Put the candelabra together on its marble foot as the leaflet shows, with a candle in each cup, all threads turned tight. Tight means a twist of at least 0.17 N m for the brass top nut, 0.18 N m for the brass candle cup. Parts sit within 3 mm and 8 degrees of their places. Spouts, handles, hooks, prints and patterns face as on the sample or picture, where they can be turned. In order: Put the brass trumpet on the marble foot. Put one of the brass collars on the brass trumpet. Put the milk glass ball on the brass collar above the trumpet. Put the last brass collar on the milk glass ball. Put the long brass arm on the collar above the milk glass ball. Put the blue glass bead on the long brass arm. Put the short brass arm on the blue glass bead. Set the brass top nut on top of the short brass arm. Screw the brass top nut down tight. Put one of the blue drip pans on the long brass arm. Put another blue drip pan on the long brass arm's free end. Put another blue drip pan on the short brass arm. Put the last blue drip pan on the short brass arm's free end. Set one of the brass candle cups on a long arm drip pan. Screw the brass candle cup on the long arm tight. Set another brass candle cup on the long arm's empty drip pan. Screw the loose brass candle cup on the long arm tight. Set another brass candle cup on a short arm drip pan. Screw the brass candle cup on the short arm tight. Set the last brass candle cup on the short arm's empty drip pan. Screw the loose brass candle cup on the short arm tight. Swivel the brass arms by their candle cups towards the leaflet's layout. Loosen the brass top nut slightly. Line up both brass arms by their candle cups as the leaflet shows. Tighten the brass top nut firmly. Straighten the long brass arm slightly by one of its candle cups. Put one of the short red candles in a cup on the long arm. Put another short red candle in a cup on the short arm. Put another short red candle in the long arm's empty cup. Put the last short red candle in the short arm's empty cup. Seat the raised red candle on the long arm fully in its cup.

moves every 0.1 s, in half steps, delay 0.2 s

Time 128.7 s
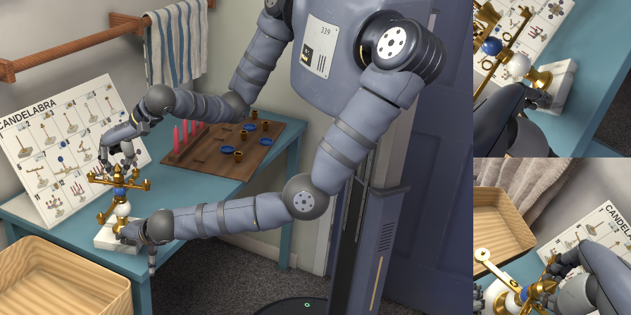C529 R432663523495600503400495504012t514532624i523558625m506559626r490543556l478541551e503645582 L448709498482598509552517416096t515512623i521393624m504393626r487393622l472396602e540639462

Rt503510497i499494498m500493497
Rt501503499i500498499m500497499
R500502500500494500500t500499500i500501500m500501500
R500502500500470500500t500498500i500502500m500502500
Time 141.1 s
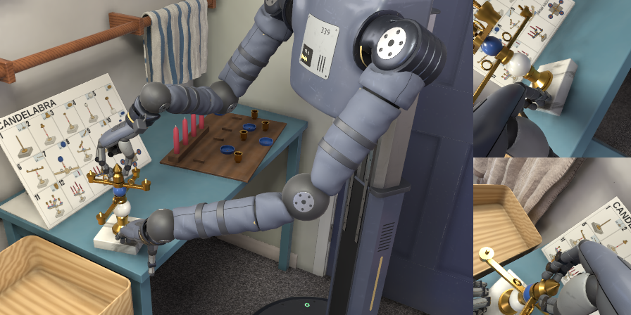C529 R431664523500600501400500493022t514527624i525563626m506565625r490542557l478541552e494640592 L448709498483598509552517416096t515512623i521394624m504393625r487393622l472396602e540639462

R498498498498392498500
R498500500498396498500i500499500r500499505l501499503
R496500500498398500500r500500502
R496500500498396500500r500500502l501500502
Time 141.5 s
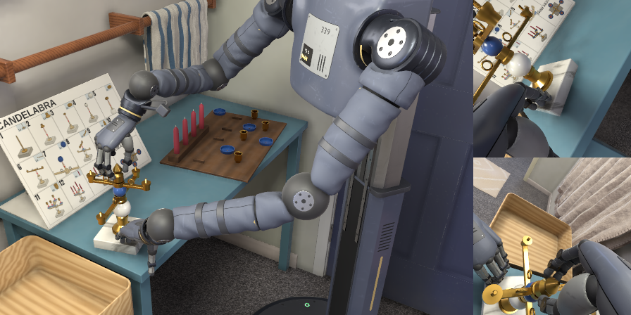C529 R432664523500600501429501429025t515526624i523567626m506566625r490540562l478539556e486629609 L448709498482598509552517416096t515512623i521394624m504394626r487393622l472396602e540639462

R498498500498394498500 Lm500503500
R498498498498394498500l500500501
R498498498500394500500
R500498500500392500500
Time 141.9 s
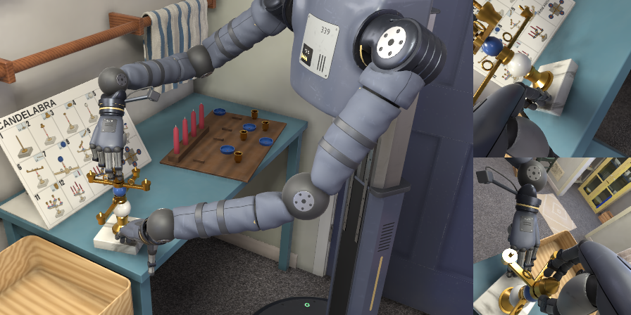C529 R432664523500600501511501401025t515527624i524567626m506566625r490540566l479539559e476620607 L448709498482598509552517417096t515512623i521394624m504394626r487393622l472396602e540639462

R500500500500392500500
R498500500500404500500
R498498500500422500500
R500498500502450500500
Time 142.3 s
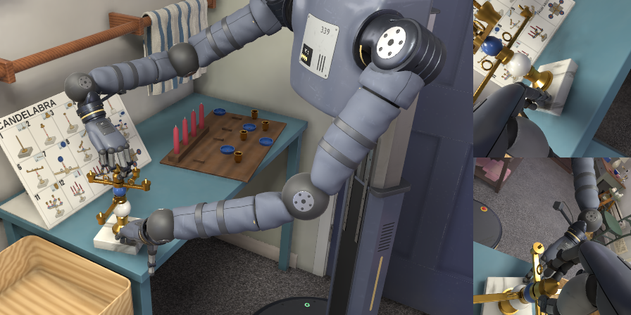C529 R432664523500600500573500432025t515527624i524567626m506566625r490540566l478539559e466613588 L448709498482598509552517416096t515512623i521394624m504394625r487393622l472396602e540639462

R500500500502480500500 Lm500504501
hold
hold
R500502500500500500500t500501500i500499500m500499500 Lm500504501
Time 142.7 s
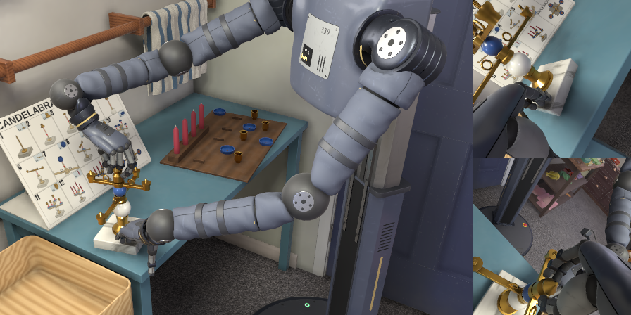C529 R432663523500600500597500475025t515527624i524567626m506566625r490540566l478539559e463609578 L448709498482598509552517416096t515512623i521394624m504393625r487393622l472396602e540639462

Rt500505500i500494500m500495500
R498500498500498500500t500505500
R498500500500496500500t500505500i500494500m500495500
R500500500t500499500i500494500m500495500
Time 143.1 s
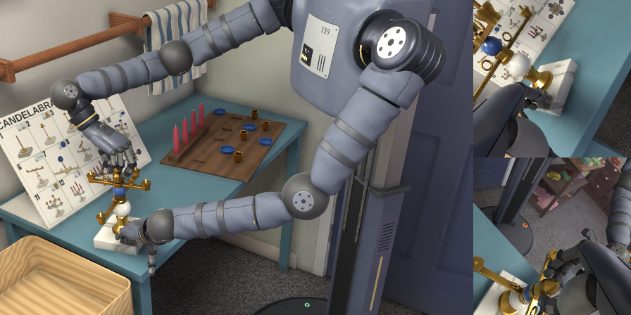C529 R432664523500600500597500475022t515528624i524565626m506565625r490540566l478539559e463609577 L448709498482598509552517416096t515512623i521394624m504394625r487393622l472396602e540639462

Rt500501500i500498500m501500500
R498502500500506500500t500507498i499497499m500498499r500500499
R498502500500530500500t500510497m500498498r500500497l501501498 Lm500504501
R498502500500556500500i499496498m500496498
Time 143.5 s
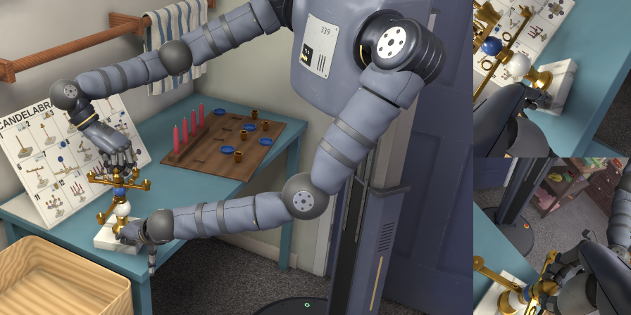C529 R432663523500600500597500477016t515529625i524560626m506560626r490540566l478539559e463608577 L448709498482598509552517416096t515512623i521394624m504393625r487393622l472396602e540639462

R500502500500580500500t501509498i500495498m500495498r500500497l501500497
R500502500500598500500t501510498m500494498r500500497l500500498
R498500500500606500500t502511497i499495499l500500498
R498502500500606500500t503512497m499493498r500501497l500501498
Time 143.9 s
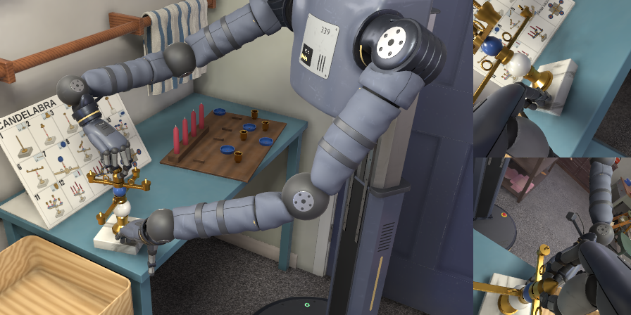C529 R432664523500600500581500441013t514532624i524559625m506561625r490540563l479539557e466613587 L448709498482598509552517416096t515512623i521394624m504394625r487393622l472396602e540639462

R500502500500604502500t503513496i498495498m499492497l501501498
R500502500500604502500t502514496i499494498r500501497l501501498
R500502500500602500500e551538536
R500502500500602500500t502515495m500492496r500501498l500501498
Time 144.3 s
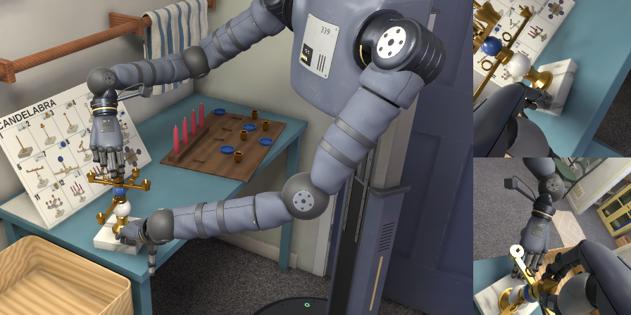C529 R432663523500600501514501401013t515532624i524559625m506561626r490541560l479540554e476621605 L448709498483598509552517416096t515512623i521394624m504394625r487393622l472396602e540639462

R500502498500604500500e549548490
R498502498500606500500
R498502498502608500500t503514496r500501498l500500499
R498502498502608500500
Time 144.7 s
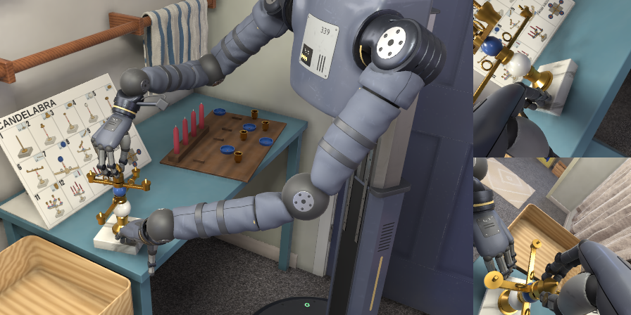C529 R431664523500600500440500420012t514532624i524558625m506561626r490541558l479541552e487630609 L448709498483598509552517416096t515512623i521394624m504394625r487393622l472396602e540639462

R498502498502608500500
R498502498502606500500
R498502498502594498500
R498500498502574498500e494500427
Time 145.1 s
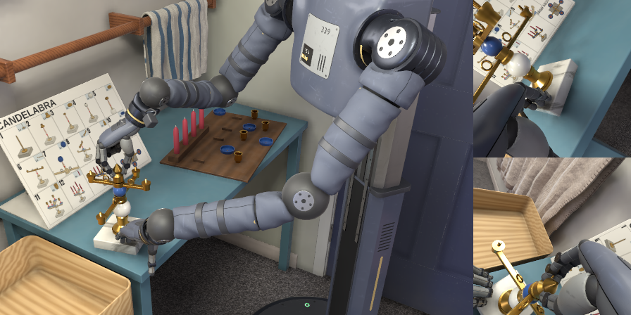C529 R431664523500600499401500488012t515532624i524558625m506561625r490542556l478541551e495640593 L448709498482598509552517416096t515512623i521394624m504394625r487393622l472396602e540639462

R498500498502544498500
R498500498502518500500
hold
R498500498502500498500t505515495r499501500
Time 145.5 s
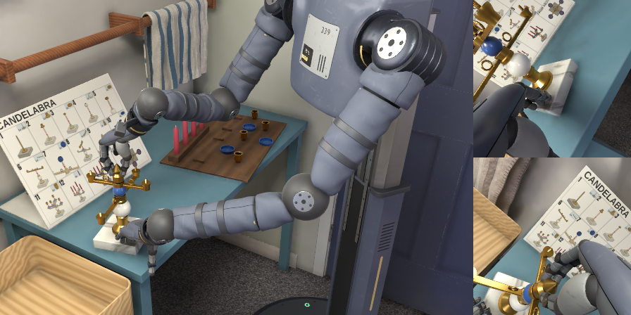C529 R431664523500600499409500542012t514532624i524558625m506561625r490542556l478541551e495642578 L448709498482598509552517416096t515512623i521394624m504394625r487393622l472396602e540639462

hold
Rt504513496i499496498m500493497r500501500
Rt501505499i499498500m500497499r501500500
R498500498500494498500t499500500i500501500m500501500 Lm501503501
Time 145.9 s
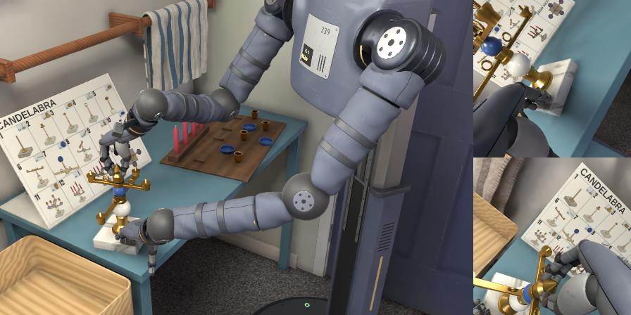C529 R431664523500600499410500544012t515532624i524558625m506561625r490543556l478541551e495642577 L448709498482598509552517416096t515512623i521394624m504394625r487393622l472396602e540639462

R498500498500474498500t500498500i500502500m500502500r500499500
R498502500502450500500t500497500i500503500m500504500
R500502500502424500500t500496500i500504500m500505500e490490579
R500502500500404498500t500496500i500506500r500498502l500500502
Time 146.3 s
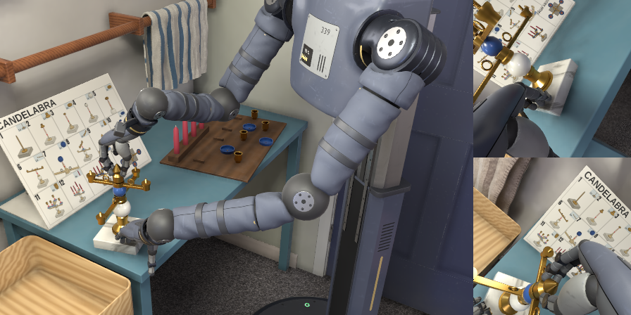C529 R431664523500600499407500536015t514530625i524559625m506561625r491543556l478541551e495642580 L448709498482598509552517416096t515512623i521394624m504393625r487393622l472396602e540639462

R500502500500394498500t500498500r500498506l500499503
R500500500500392500500t501500500l500498506
R500498500498392500500 Lm500504501
R500500500498394498500r500500502l500500503
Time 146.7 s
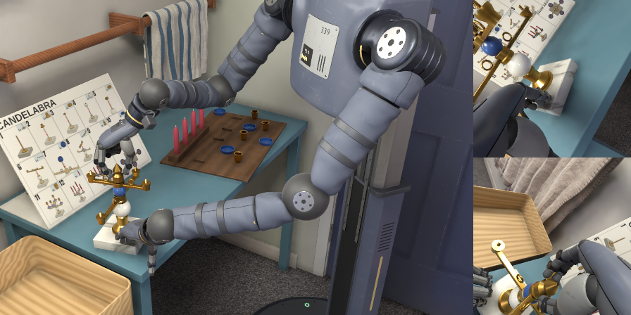C529 R431664523500600501405501470025t514526625i524565625m506566625r490540559l478541553e492638598 L448709498482598509552517416096t515512623i521394624m504394625r487393622l472396602e540639462

R500500500498396498500r500500502l501500502
R498500500498396500500r500500502
R496500500498396500500r500500502
R498500500500394498500r500500502l500500501
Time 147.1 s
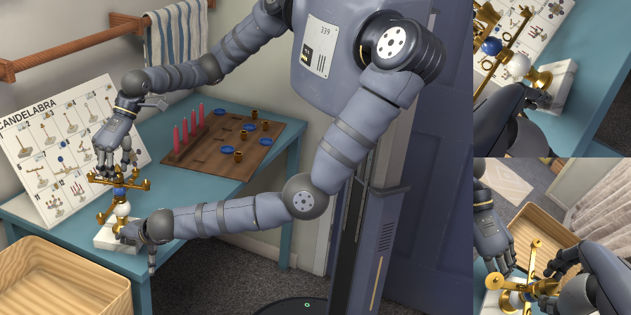C529 R432664523500600501455501411025t515527625i524566625m506566625r490540563l478540558e483626611 L448709498482598509552517416096t515512623i521394624m504394625r487393622l472396602e540639462

R500500498500392498500
R500500498498392500500
R500500498498392500500 Lm501503501
R500498498500394500500
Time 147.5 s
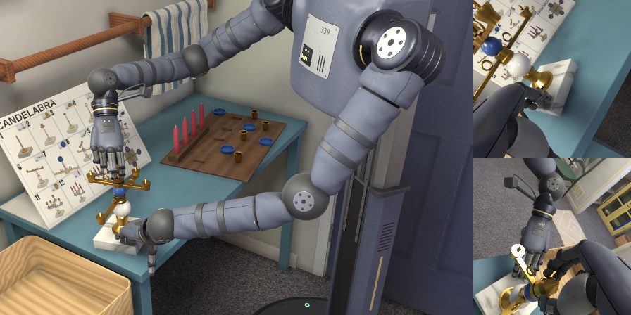C529 R432664523500600501533501406025t515527625i524566625m506566625r490540565l479539559e473619602 L448709498482598509552517416096t515512623i521394624m504394625r487393622l472396602e540639462

R498498500502406500500
R498500500502424500500
R500500502502452500500
hold
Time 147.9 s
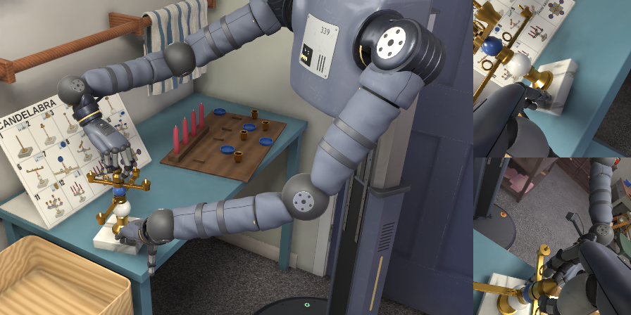C529 R432664523500600500590500456025t515527625i524566625m506566625r490540566l479539559e465611583 L448709498482598509552517416096t515512623i521394624m504394625r487393622l472396602e540639462

Lm500504501
R498502500500500500500
hold
R500500498t500502500i500499500m500498500
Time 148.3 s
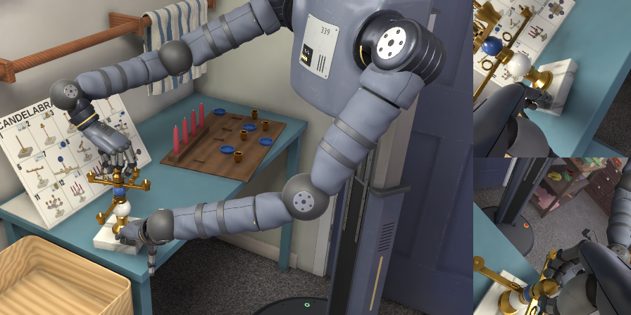C529 R432664523500600500597500476025t515527625i524566625m506566625r490540566l479539559e463609577 L448709498482598509552517417096t515512623i521394624m504394625r487393622l472396602e540639462

Rt500506500i500495500m500495500
R498500498500498500500m500495500
Rt500505500i500495500m500495500
R500500498500498500500t500500499i500495500m500495500
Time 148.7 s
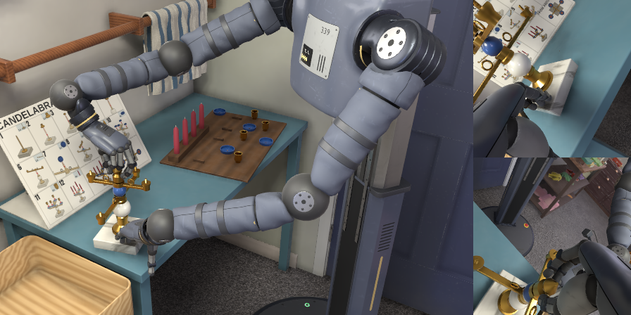C529 R432664523500600500597500476021t515529625i524565625m506564625r490540566l479539559e463609577 L448709498482598509552517416096t515512623i521394624m504394625r487393622l472396602e540639462

Rt500499500i500495500m500499500
R500502500500502500500t500507498i499499499m500498498
R498500500500520500500t501513497i499498499m500497498r500501498l500500498
R498500500500546500500t501513496m500496498r500500497 Lm500503500
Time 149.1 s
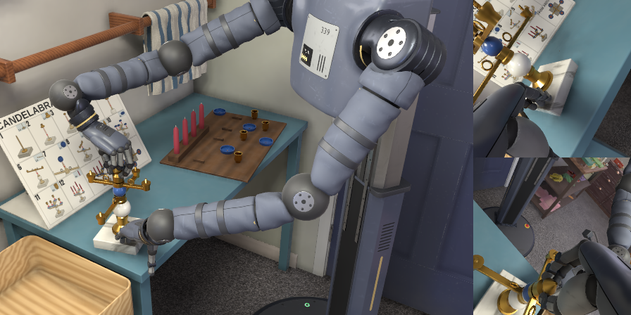C529 R432663523500600500598500478015t515530625i524559626m506560626r490540566l479539559e463608576 L448709498482598509552517416096t515512623i521394624m504394625r487393622l472396602e540639462

R500502500500574500500t501511497i499496499l501500497
R500502500500594500500t501512497m500494498r500500497
R500500500500604500500t501513496i499495498m500493497r500500497l501501498
R500502500498608500500t502515496i499495498l500500498e545532596 Lm500503501
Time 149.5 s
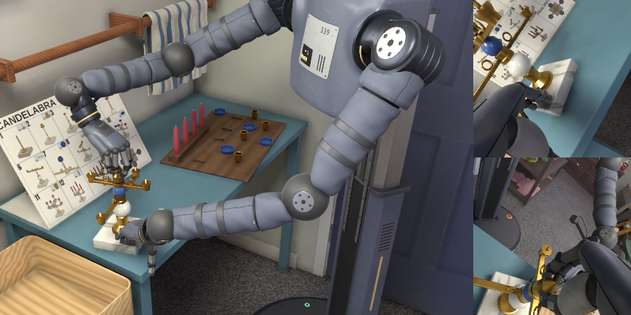C529 R431664523500600501585501447013t515532624i524560625m506561625r490540563l479539557e465613585 L448709498482598509552517416096t515512623i521394624m504394625r487393622l472396602e540639462

R500502500498606500500r500500497l500500498
R502502500500604500500l500500498
R502502496500602500500m499492497r499501497l500501498e553540542
R502502496500600500500e555550516
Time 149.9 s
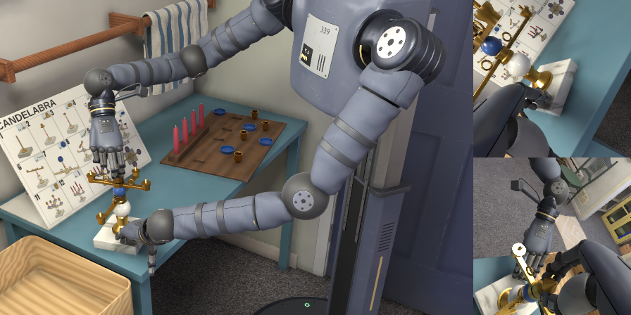C529 R431664523500600500521500402012t514533624i524559625m507561625r491540560l479540554e475620604 L448709498483598509552517416096t515512623i521394624m504394625r487393622l472396602e540639462

R502502496500602500500
R500502496502606500500r500501499l500501499 Lm500503501
R500502496502608500500e544556445
R500502496502608502500
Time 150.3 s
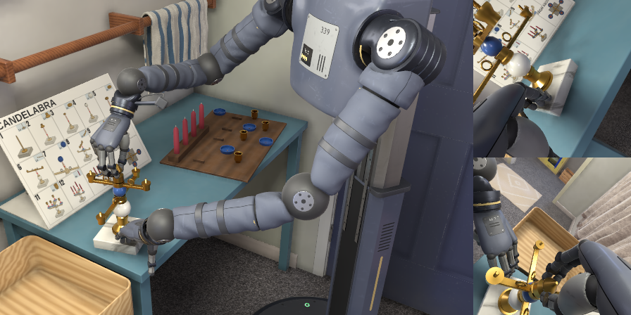C529 R431664523501600500455500411012t514533624i524559625m506561625r490541557l478541552e485628610 L448709498483598509552517416096t515512623i521394624m504394625r487393622l472396602e540639462

R498502496502608500500t504514495r500501499l500500499
R498502496502608500500
R498500496502598500500 Lm501503501
R498500496502580500500e496502421
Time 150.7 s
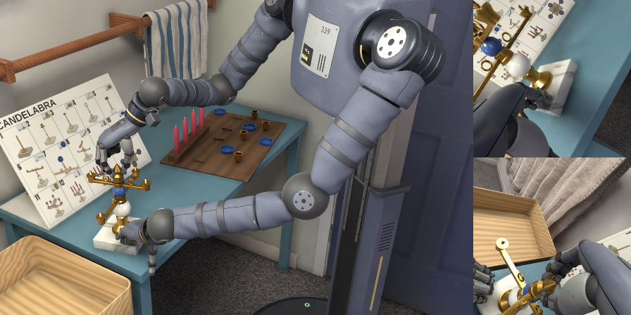C529 R431664523500600499402500481012t514533624i524559625m506560625r490542556l478542551e494639595 L448709498482598508552517416096t515512623i521394624m503394625r487393622l472396602e540639462

R498500496502554500500
R498500496502524500500
R498500496500506498500
Lm501503501
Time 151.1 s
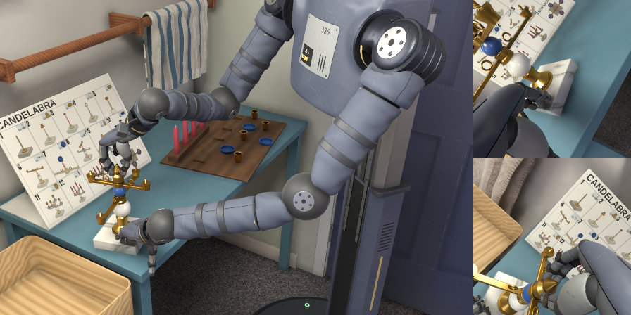C529 R432664523500600500408500540012t514532624i524559625m506560625r490542556l478542551e495642579 L448709498482598509552517416096t515512623i521394624m504394625r487393622l472396602e540639462

hold
Rt502507498i499498499m500496498
Rt500501500i500500501m500499500 Lm501502501
R496500496500482500500t500499500i500501500m500502500
R496500496500456500500t500497500i500503500m500503500
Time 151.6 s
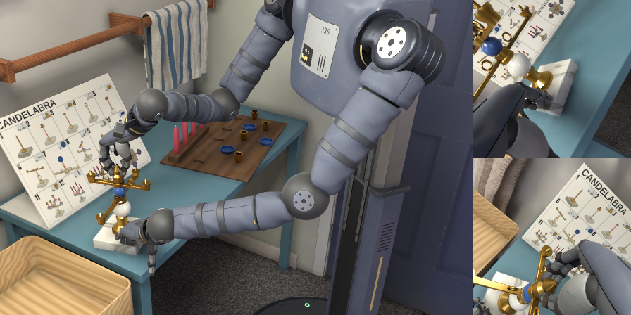C529 R432664523500600500410500543013t514532624i523559625m506560625r490542556l478542551e495642578 L448709498482598508552517417096t515512623i521394624m504394625r487393622l472396602e540639462

R498500498502430500500t501497500i500504500m500504500e488492573
R500502500502410498500t501497500i500504500m500504500 Lm501503501
R500502502500398498500
R500500502498392500500i500502500m500502500r500499502l500499501
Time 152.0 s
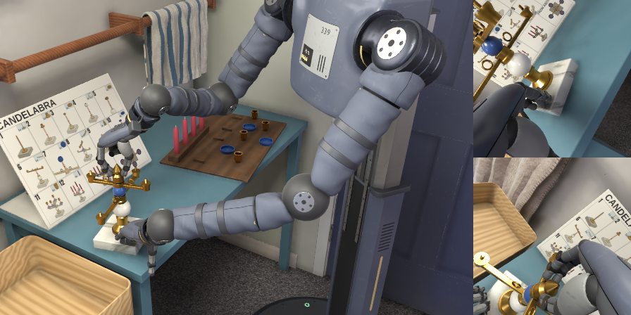C529 R431664522500600500401499513019t514529624i523562625m506563626r490542556l478542551e494641586 L448709498482598509552517417096t515512623i521394624m504393625r487393622l472396602e540639462

R500500500498392500500i500502500r500497503l501497503
R500500500500392500500t501500500r500499506l501498505
R500502500500394500500i500501500r500499504
R498500500498398498500i500501500m501500500r500500503
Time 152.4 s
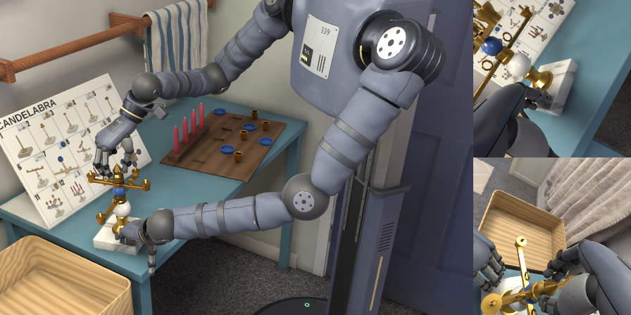C529 R432664523500600501428501431024t514527624i524565625m506567626r490540558l478539553e489633606 L448709498482598509553517417096t515512623i521394624m504394626r487393622l472396602e540639462

R496500500498398498500r500500502l500500502
R498500500500394500500r500500502
R500500500500392500500r500500502l500500502 Lm500502500
R498500500498392498500r500500502
